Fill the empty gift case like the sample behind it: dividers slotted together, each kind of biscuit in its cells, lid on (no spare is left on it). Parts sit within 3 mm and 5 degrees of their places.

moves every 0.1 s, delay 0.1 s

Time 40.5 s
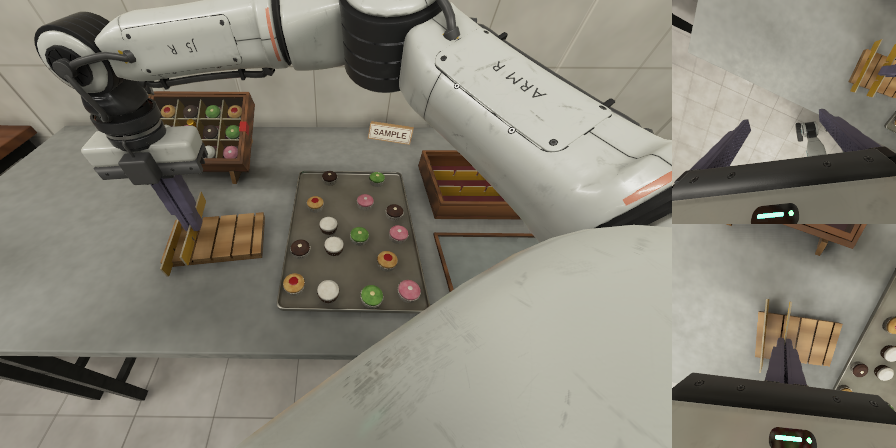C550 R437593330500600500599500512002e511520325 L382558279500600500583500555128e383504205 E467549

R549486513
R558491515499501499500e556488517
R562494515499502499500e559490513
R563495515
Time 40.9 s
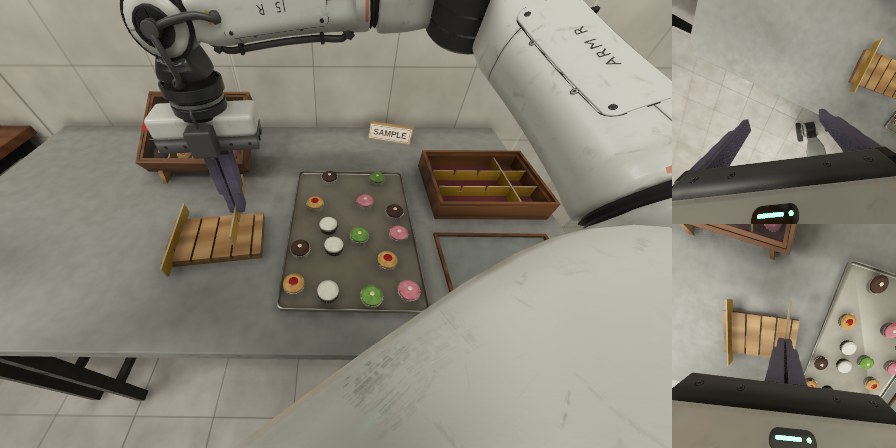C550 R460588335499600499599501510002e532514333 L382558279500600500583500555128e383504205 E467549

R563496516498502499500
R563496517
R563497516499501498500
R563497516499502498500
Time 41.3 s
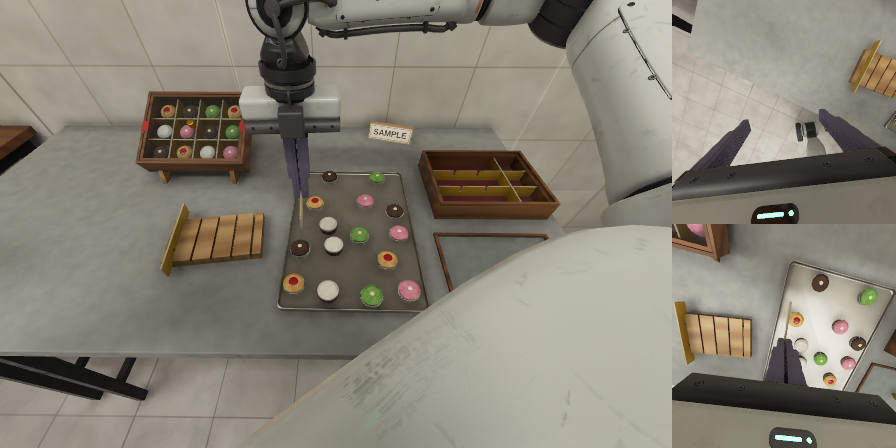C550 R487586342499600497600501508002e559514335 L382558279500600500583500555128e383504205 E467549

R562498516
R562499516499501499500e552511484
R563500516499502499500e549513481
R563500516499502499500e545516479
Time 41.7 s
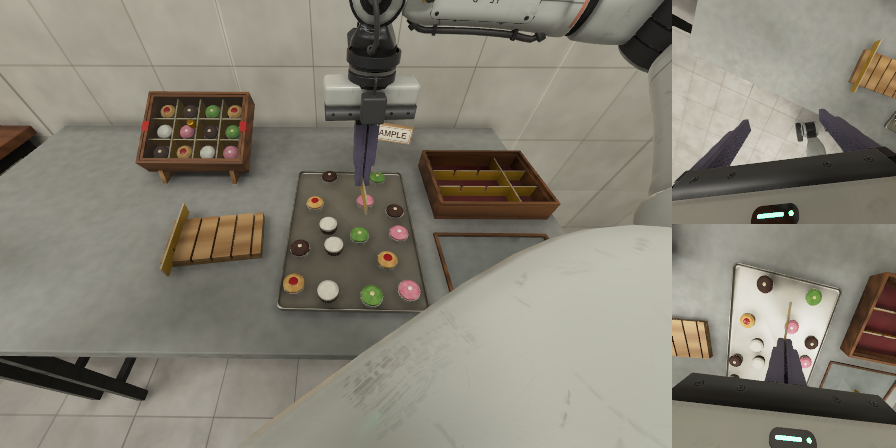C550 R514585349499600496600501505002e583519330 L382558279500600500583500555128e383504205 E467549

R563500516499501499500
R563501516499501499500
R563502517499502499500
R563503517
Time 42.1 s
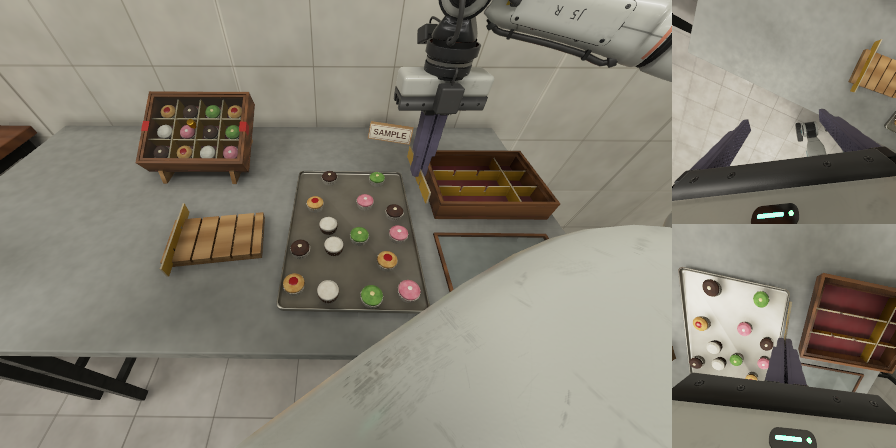C550 R541585356499600495600501503002e602527320 L382558279500600500583500555128e383504205 E467549

R562503517500501498500
R561504516499502498500
R553507514
R543509512500501499500
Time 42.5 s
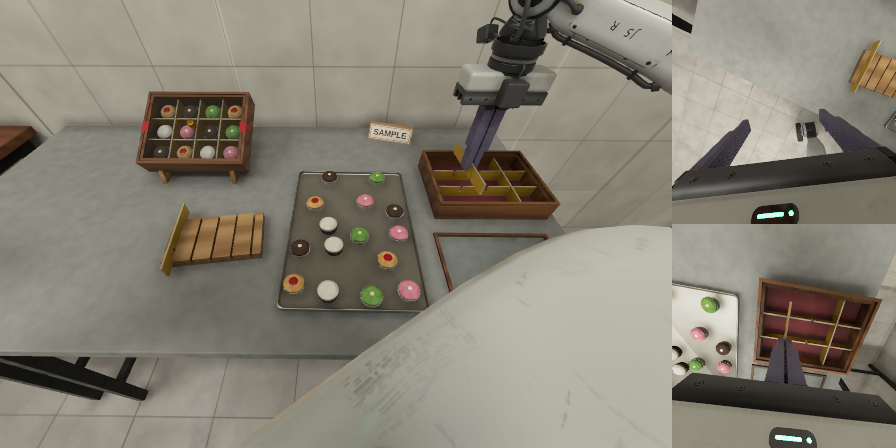C550 R568587363499600493600501500002e613536311 L382558279500600500583500555128e383504205 E467549

R528508508
R514506504
R505503502
hold
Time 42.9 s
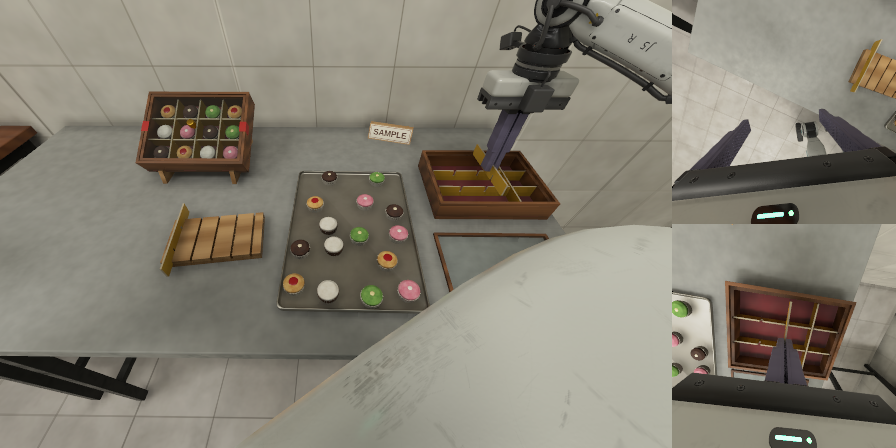C550 R578590366500600493600500500002e615539307 L382558279500600500583500555128e383504205 E467549

hold
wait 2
R499505500
R499510501
R500509502499501500500
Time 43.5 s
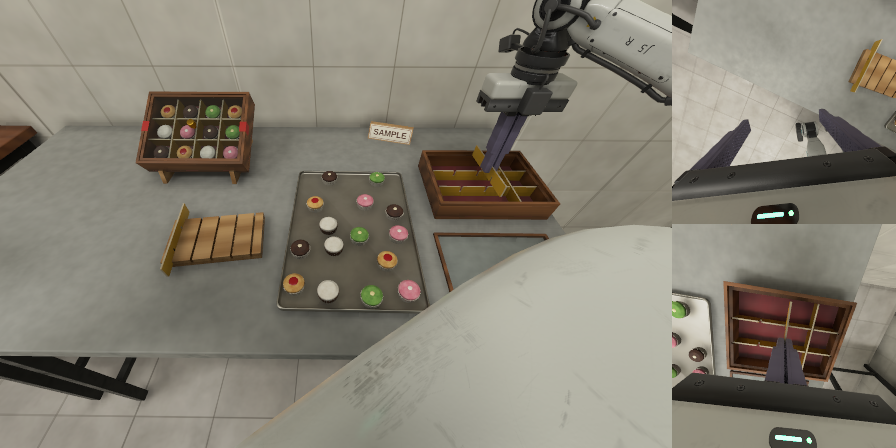C550 R578592366500600493600500500002e616539307 L382558279500600500583500555128e383504205 E467549

R500505503500501500500
R500504502503500500500
R500506500506500500500
R500507499505500501500
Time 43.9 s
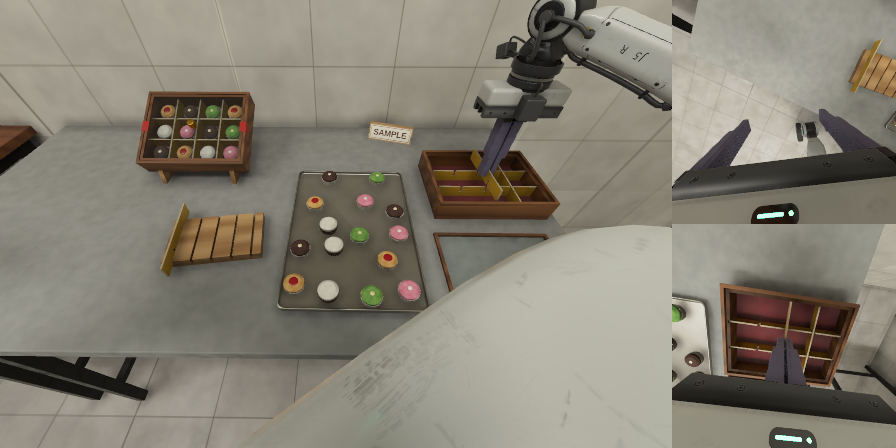C550 R578594367500600496600500499002e616539307 L382558279500600500583500555128e383504205 E467549

R500507499502500501500
R500509500501500500500
R500510500
R500510499
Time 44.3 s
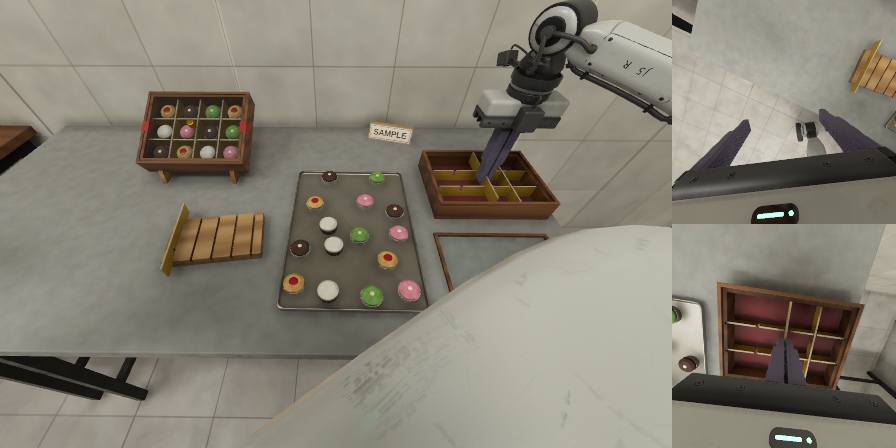C550 R578598366500600500600500499002e618541304 L382558279500600500583500555128e383504205 E467549

R500509500
R500505500
hold
hold
R500501500500500500522
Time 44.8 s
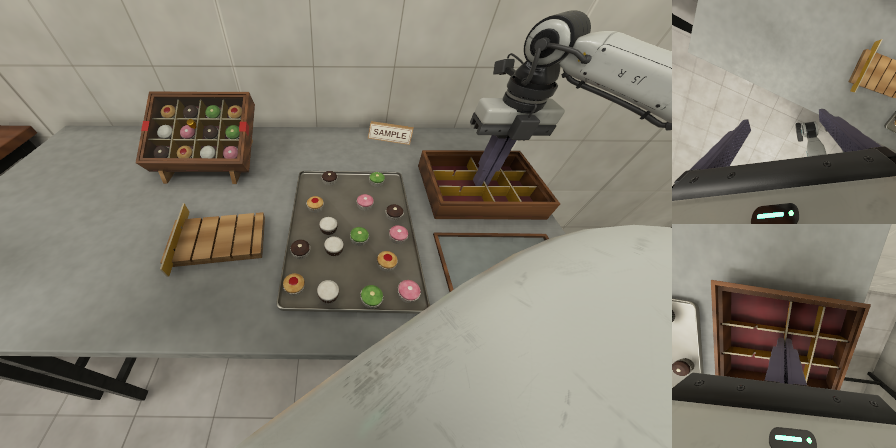C550 R578601366500600500600500499002e618542303 L382558279500600500583500555128e383504205 E467549

hold
hold
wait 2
R500500500
hold
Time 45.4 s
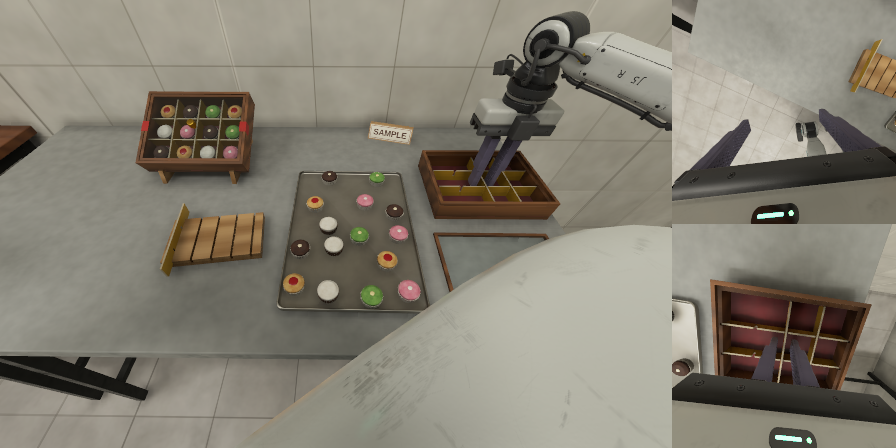C550 R578601366500600500600500499024e618542303 L382558279500600500583500555128e383504205 E467549

hold
R500497500
R500492500
R497485500
R492477499
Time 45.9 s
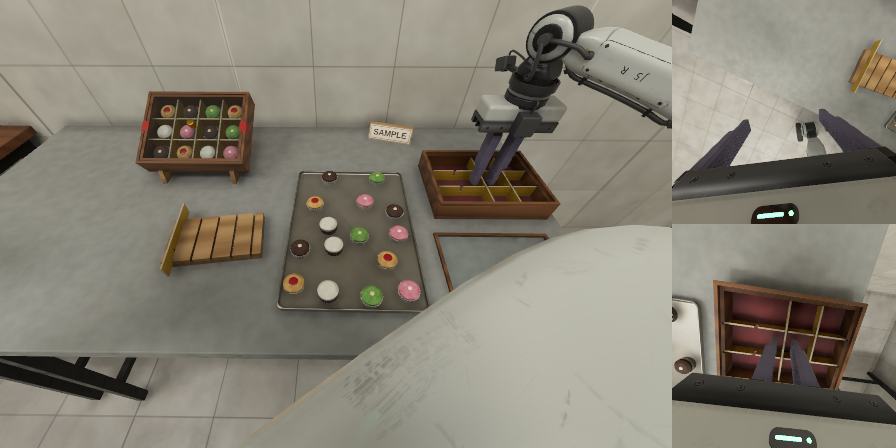C550 R578599366500600500600500499024e618542303 L382558279500600500583500555128e383504205 E467549

R481475495
R466480491500499500500
R453486488
R444492486500498500500
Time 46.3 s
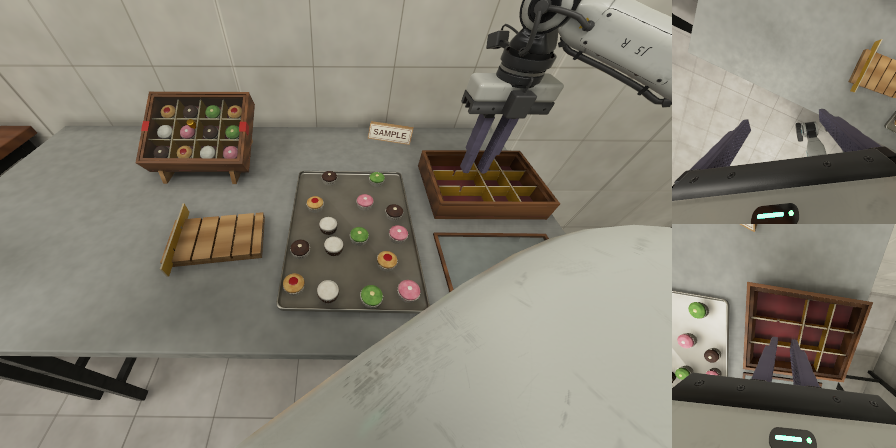C550 R567589363500600500600500500024e616539307 L382558279500600500583500555128e383504205 E467549

R439495485500498500500e477478524
R437496484e473474526
R437496484500499500500e469475526
R437498484499498501500e463476526
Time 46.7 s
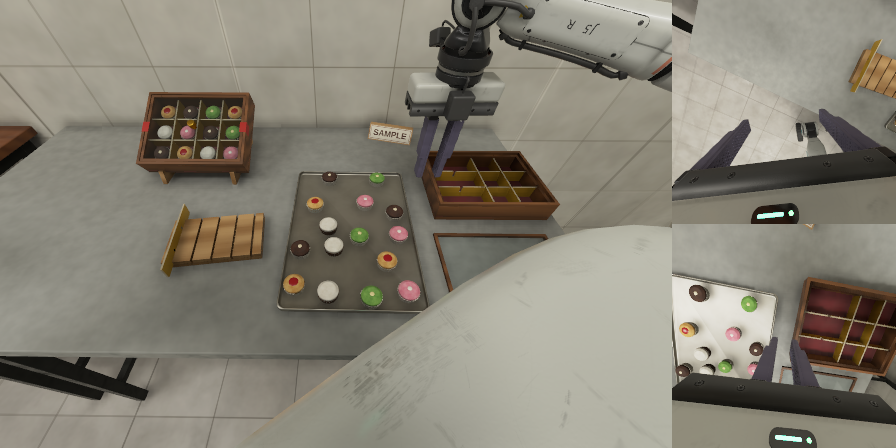C550 R540587357501600501600499502024e606530317 L382558279500600500583500555128e383504205 E467549

R437498485499498501500
R437499485
R437499484500498501500
R437499484e447484517
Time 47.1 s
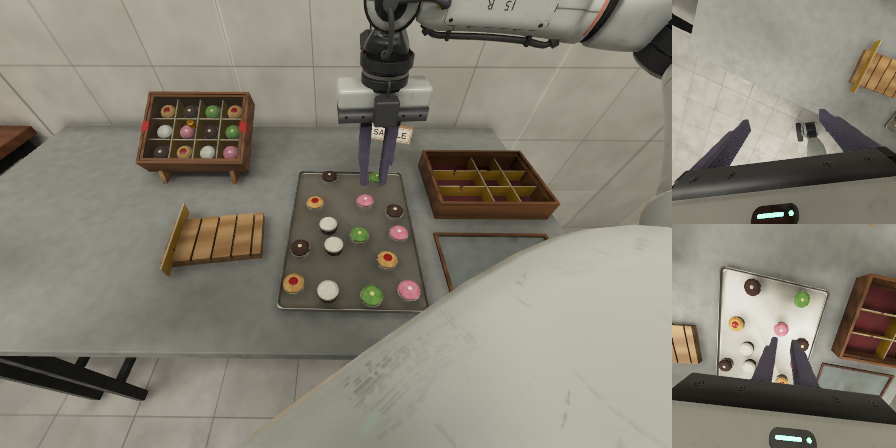C550 R513586349501600500600499505024e587520329 L382558279500600500583500555128e383504205 E467549

R437500485500499501500e445485513
R436501485500498501500e443488509
R436501485
R437501485500499501500
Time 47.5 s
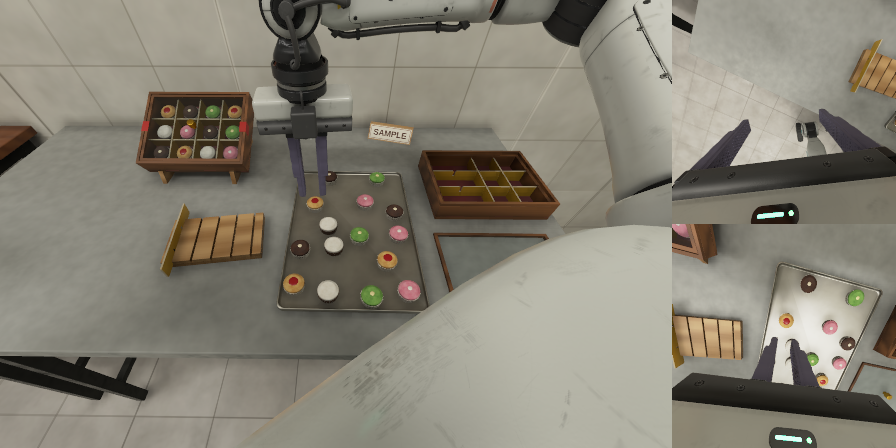C550 R485586342501600500600499508024e562513335 L382558279500600500583500555128e383504205 E467549

R437502485500498501500
R437503485
R437503486501499501500
R437504486501498501500
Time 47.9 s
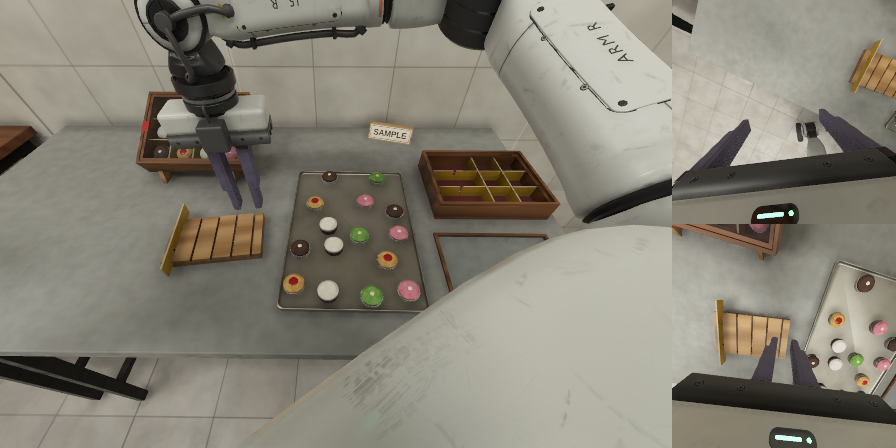C550 R457587335501600499600499510024e535513333 L382558279500600500583500555128e383504205 E467549

R440504486
R445504488501499502500
R456503491501499502500
R470502494501499501500
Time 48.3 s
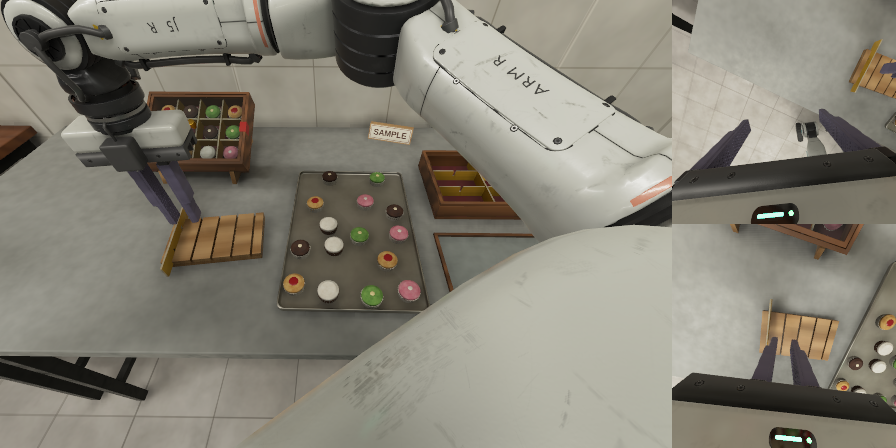C550 R433589328501600500599499512024e509518323 L382558279500600500583500555128e383504205 E467549

R484501498
R494500501
R499500502
hold
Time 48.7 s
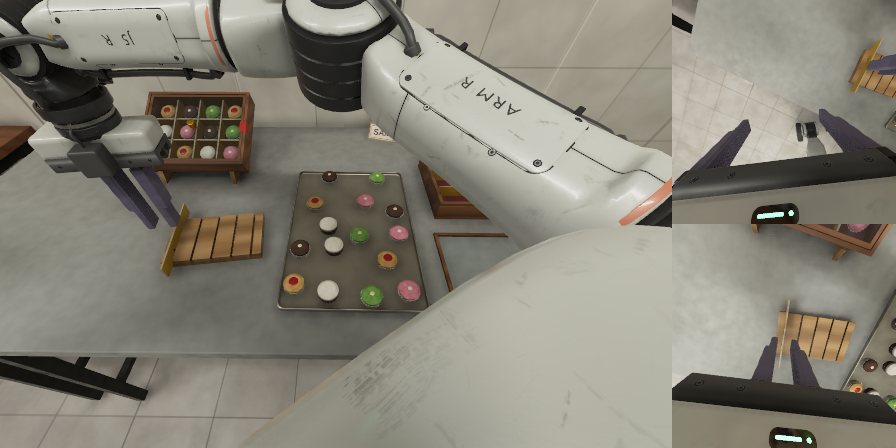C550 R426590327501600500599499512024e500521317 L382558279500600500583500555128e383504205 E467549

hold
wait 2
R500505500
R500511501
R499519501
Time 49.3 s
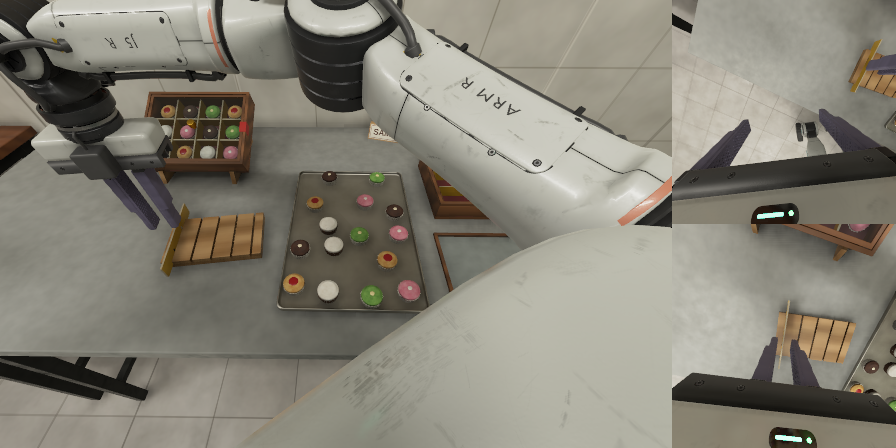C550 R426591327500600500599500512024e501521317 L382558279500600500583500555128e383504205 E467549

R499523501499500500489
R499521500
R499514501500500501500
R500507500
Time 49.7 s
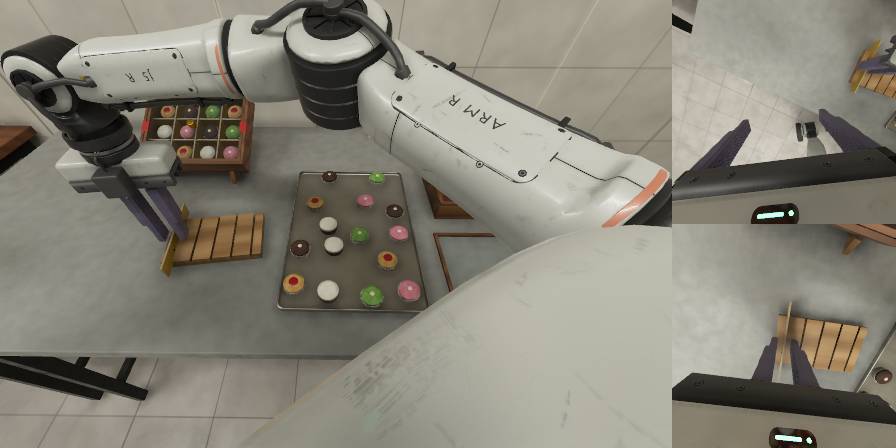C550 R426600328500600499599500512024e500526318 L382558279500600500583500555128e383504205 E467549

hold
hold
R500499501500500500487
hold
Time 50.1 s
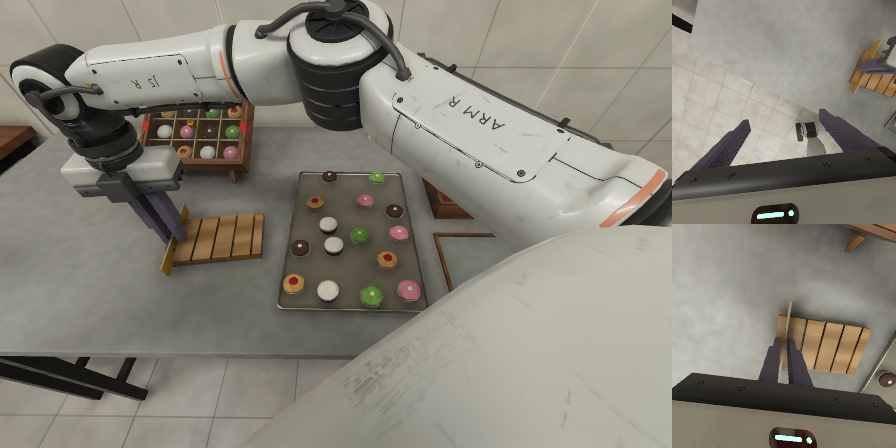C550 R426601328500600500599500512004e501526318 L382558279500600500583500555128e383504205 E467549

R500500500
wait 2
R500496500
R501491500
R505483501
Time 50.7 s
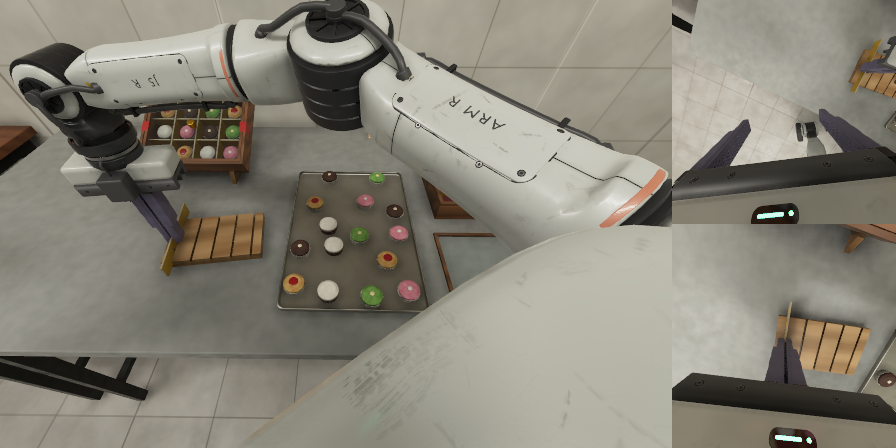C550 R426600328500600500599500512002e501526318 L382558279500600500583500555128e383504205 E467549

R512477503
R527477508
R543482511499501499500e542479523
R555487515498502499500
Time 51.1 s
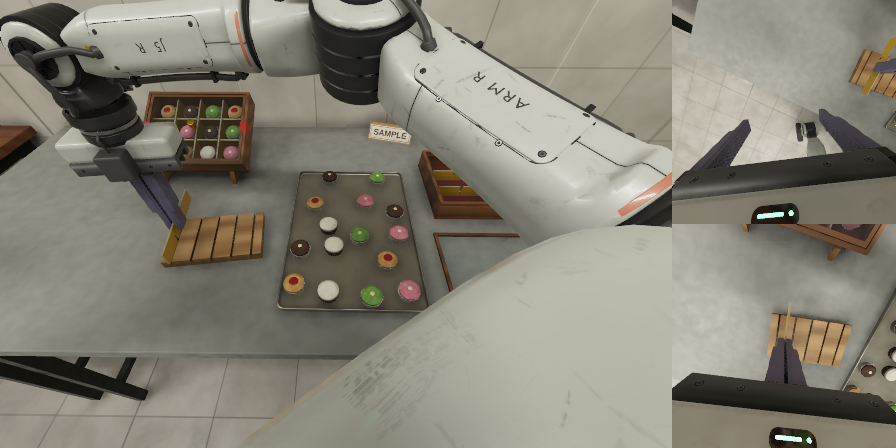C550 R432592330499600500599501512002e508520323 L382558279500600500583500555128e383504205 E467549

R562491517498502499500
R566494517498502499500
R566495517
R566496518499502499500
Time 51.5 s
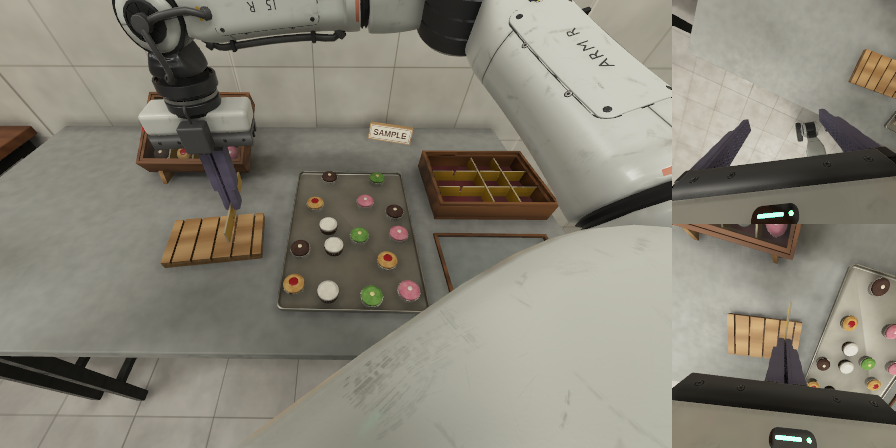C550 R458587337499600499600501510002e533514333 L382558279500600500583500555128e383504205 E467549

R566497518499502499500
R566498518498502498500e560502498
R566498518
R566498518499501499500
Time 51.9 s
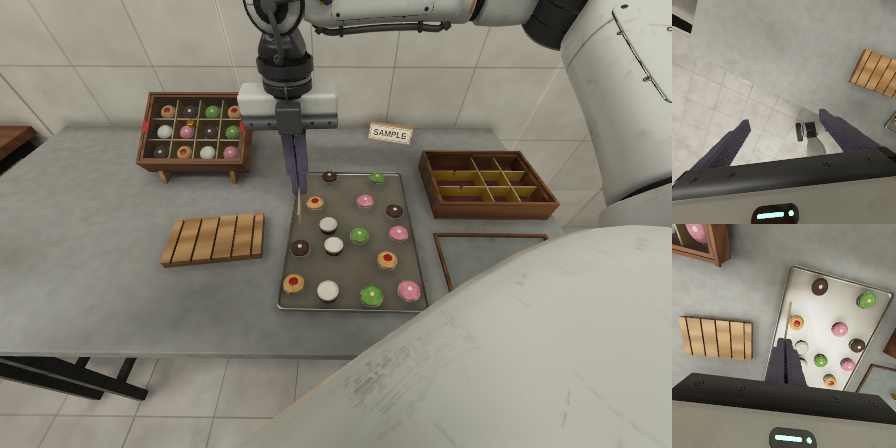C550 R486585344499600497600501507002e561514335 L382558279500600500583500555128e383504205 E467549

R566499518499502499500
R566500518
R565501518499502499500
R565502518499502499500
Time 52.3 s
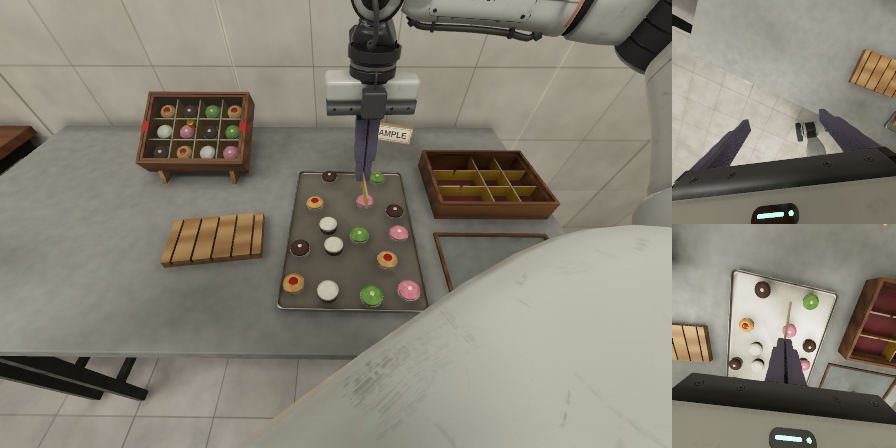C550 R515585352499600496600501505002e586520329 L382558279500600500583500555128e383504205 E467549

R566502518499502498500e537517478
R566503518499502498500e533516477
R564504518499501499500e528517478
R558507516499501499500
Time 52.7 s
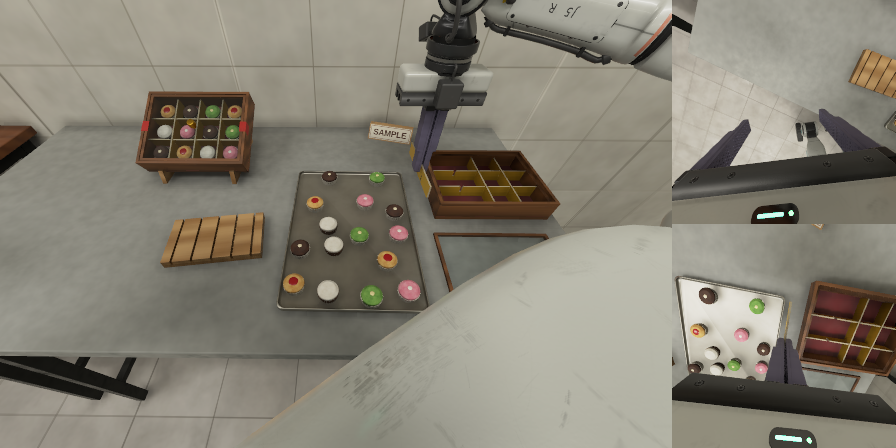C550 R543585360500600494600501501002e603528320 L382558279500600500583500555128e383504205 E467549

R549509514
R533508509500501499500
R517507505500501499500
R506504502
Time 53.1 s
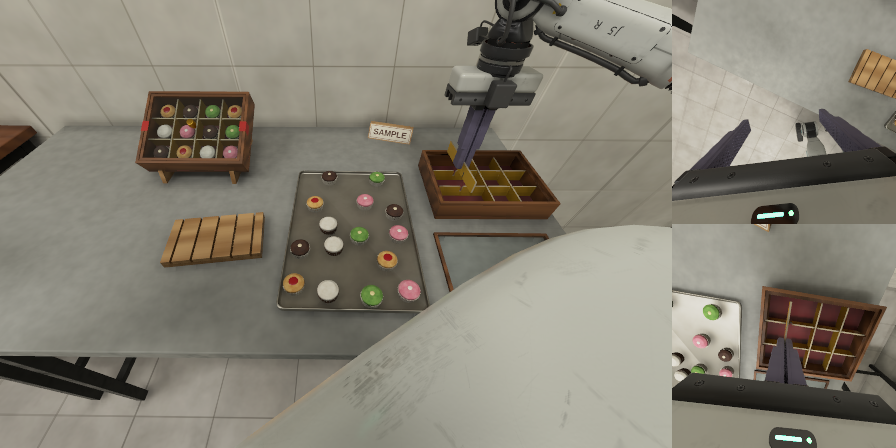C550 R563589365499600493600501500002e611534313 L382558279500600500583500555128e383504205 E467549

hold
hold
hold
hold
R500507500
